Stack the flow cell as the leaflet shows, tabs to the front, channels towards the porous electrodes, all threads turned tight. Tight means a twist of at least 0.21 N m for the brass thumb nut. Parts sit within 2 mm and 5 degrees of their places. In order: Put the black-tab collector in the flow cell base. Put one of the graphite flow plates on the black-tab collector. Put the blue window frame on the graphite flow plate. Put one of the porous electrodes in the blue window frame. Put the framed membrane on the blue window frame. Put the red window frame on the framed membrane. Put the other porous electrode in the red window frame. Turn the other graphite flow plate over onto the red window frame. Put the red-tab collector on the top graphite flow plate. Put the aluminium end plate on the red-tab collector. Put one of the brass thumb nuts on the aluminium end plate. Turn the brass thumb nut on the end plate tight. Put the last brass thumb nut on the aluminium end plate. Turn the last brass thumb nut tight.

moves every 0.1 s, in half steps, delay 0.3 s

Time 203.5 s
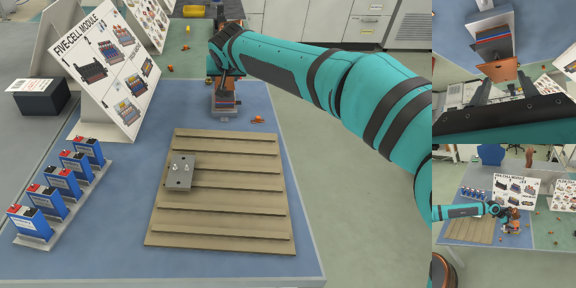C540 R511609459498572570400501497057

R502510498
R502508498
R502508498
R502508498
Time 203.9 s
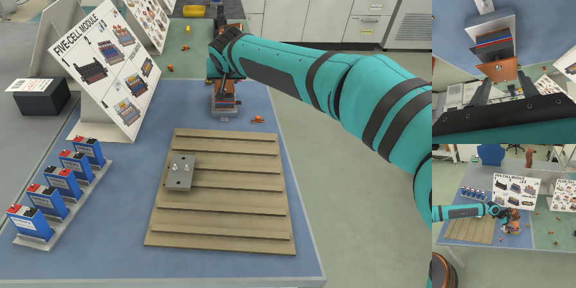C540 R511611459498572570400500497057

R502510498
R502496498500500500500
hold
hold
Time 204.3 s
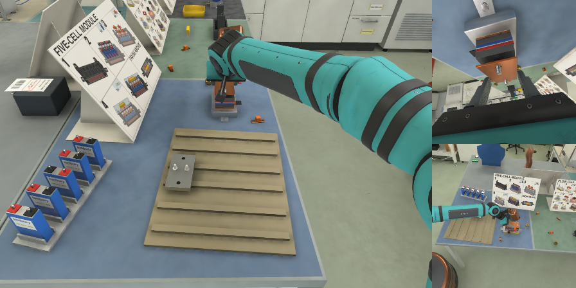C540 R511613459498571570400500497057

hold
hold
hold
hold
